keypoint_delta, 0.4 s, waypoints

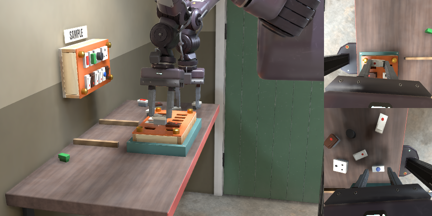R 79 378 1348, 0 100 0, 99 0 -17, 54. L -13 323 1062, -8 97 -23, -94 0 35, 39. Base. Camera 432, -1 28 96, 100 3 0

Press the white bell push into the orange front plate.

R500500499500499502499499500 L527508521515500492499500508 B500499500
